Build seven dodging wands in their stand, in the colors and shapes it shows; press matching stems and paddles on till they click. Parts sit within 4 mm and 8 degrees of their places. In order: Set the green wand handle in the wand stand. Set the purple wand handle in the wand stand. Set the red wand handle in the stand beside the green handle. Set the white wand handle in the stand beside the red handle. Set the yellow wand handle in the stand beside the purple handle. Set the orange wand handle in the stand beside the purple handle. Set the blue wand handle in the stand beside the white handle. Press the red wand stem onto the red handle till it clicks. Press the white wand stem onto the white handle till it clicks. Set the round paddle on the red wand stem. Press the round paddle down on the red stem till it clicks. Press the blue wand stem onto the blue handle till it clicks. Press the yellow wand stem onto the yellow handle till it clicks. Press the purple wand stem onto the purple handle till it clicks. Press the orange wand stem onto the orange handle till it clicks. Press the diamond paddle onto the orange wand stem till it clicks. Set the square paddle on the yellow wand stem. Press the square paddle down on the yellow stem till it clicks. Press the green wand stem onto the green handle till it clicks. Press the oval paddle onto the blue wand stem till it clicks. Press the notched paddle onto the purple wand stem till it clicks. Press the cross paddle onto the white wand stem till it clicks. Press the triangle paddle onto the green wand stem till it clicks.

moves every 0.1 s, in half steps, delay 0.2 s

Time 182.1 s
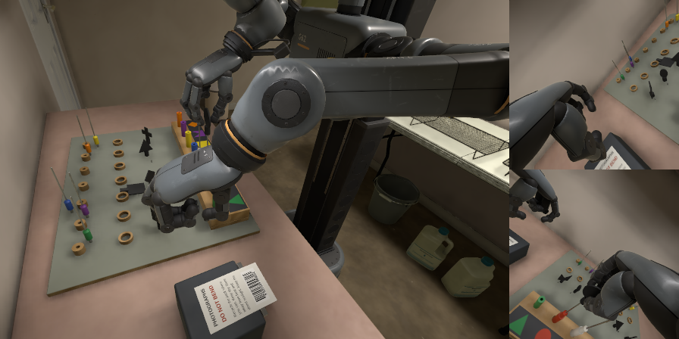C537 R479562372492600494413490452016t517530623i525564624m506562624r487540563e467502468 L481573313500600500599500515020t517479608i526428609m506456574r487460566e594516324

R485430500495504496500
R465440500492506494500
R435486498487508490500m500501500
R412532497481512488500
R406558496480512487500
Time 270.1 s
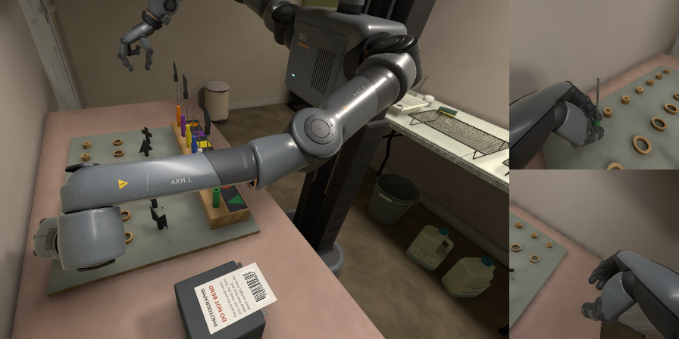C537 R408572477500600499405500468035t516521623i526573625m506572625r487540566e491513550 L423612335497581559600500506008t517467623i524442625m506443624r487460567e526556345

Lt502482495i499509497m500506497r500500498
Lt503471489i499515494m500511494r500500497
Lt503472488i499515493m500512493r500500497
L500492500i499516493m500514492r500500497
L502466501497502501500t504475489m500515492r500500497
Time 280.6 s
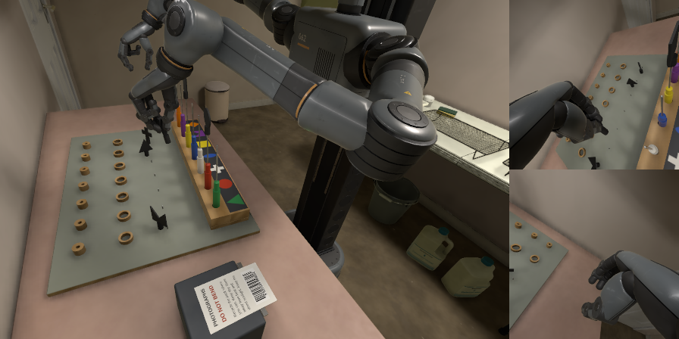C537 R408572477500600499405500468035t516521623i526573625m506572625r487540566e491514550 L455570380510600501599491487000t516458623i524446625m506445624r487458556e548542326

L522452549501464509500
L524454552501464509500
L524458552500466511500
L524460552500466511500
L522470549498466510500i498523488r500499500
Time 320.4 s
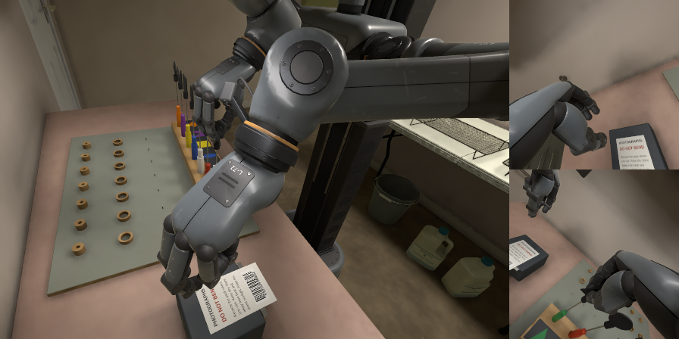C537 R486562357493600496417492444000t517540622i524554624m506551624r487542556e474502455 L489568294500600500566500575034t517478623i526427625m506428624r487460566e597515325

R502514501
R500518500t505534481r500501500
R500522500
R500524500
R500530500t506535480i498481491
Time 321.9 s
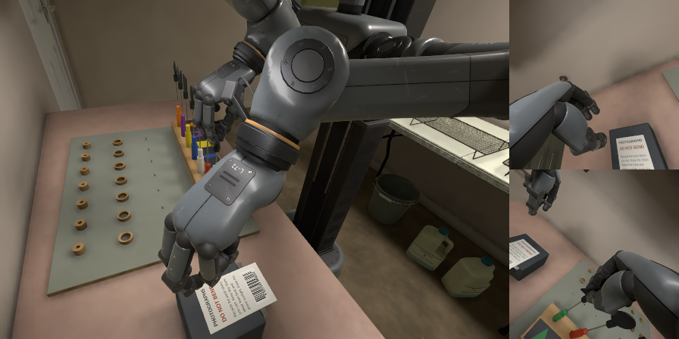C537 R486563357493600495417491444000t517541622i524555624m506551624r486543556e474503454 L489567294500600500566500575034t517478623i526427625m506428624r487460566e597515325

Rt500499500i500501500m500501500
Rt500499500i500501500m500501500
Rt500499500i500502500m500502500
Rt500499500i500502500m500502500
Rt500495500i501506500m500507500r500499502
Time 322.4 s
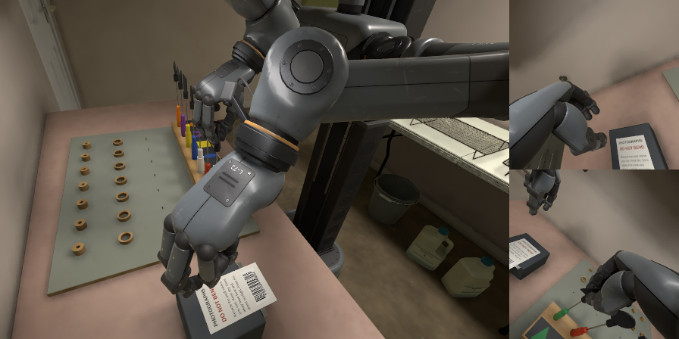C537 R486563357494600496417493444000t517538623i524556625m506553625r486543556e473503455 L489568294500600500566500575034t517478623i526427625m506428624r487460566e597515325

Rt500492500i501507500m500509500r500499505
Rt500494501i500504500r500498506
R502496501r500498506
R502472501t500494500i501505500m500507500r500499505
R498446504t500489500i501511500m500511500
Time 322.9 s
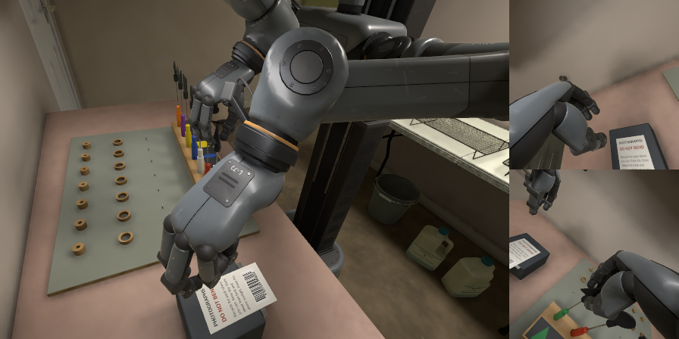C537 R486563357494600496417493444015t517531623i525563624m506562625r487541561e473503455 L489568294500600500566500575034t517478623i526427625m506428624r487460566e597515325

R490430524500504500500t500487500i501513500m500513500r500500502
R479426548500506500500
R472432566501506498500
R467440577501508498500
R463450582503508499500
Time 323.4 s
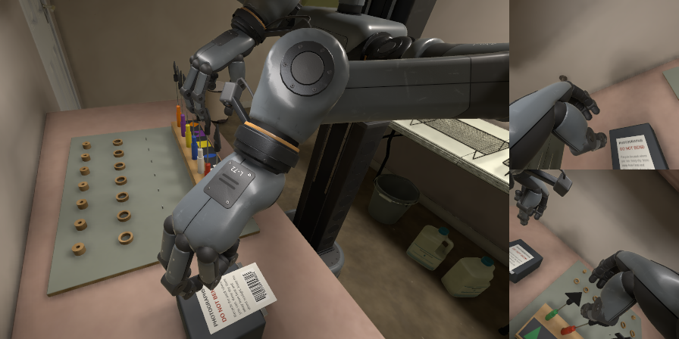C537 R484549362494600496416493446042t517518624i526576625m506576625r487540566e473497461 L489568293500600500566500575034t517478623i526427625m506428624r487460566e597515325

R463454580503508499500
R468462575503508499500
R471468568501508498500
R477476553501506498500
R482484536503504499500
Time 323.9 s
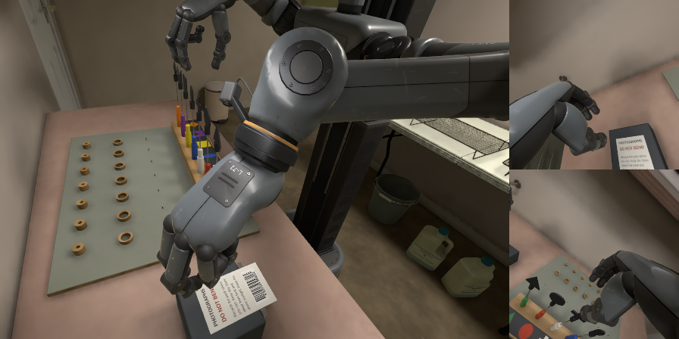C537 R475535383495600496413494452044t517516624i526577625m506578625r487540566e469492481 L489568294500600500566500575034t517478623i526427625m506428624r487460566e597515325

R490492518
R498498506
hold
hold
hold
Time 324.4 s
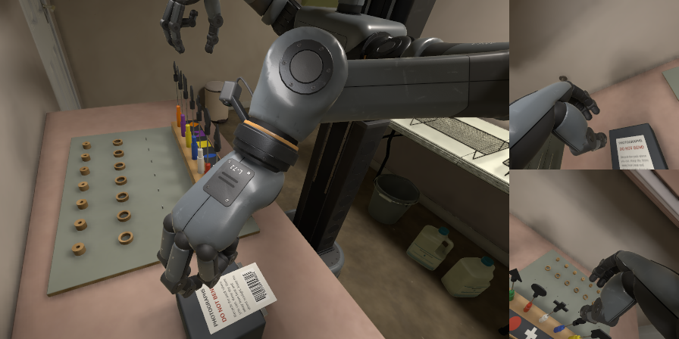C537 R471532392496600497411495455044t517516624i526577625m506578625r487540566e468492490 L489568294500600500566500575034t517478623i526427625m506428624r487460566e597515325

hold
hold
hold
hold
hold
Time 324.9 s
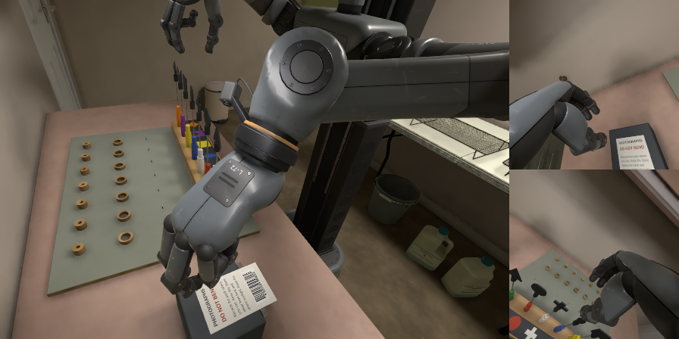C537 R471532392496600498411495455044t517516624i526577625m506578625r487540566e468492490 L489568294500600500566500575034t517478623i526427625m506428624r487460566e597515325

hold
hold
hold
hold
hold
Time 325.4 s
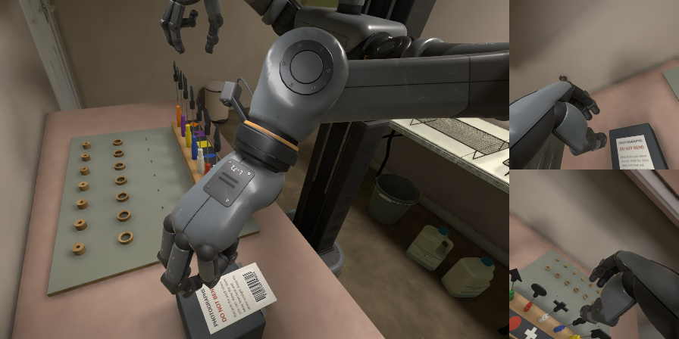C537 R471532392496600498411495455044t517516624i526577625m506578625r487540566e468492490 L489568294500600500566500575034t517478623i526427625m506428624r487460566e597515325

done
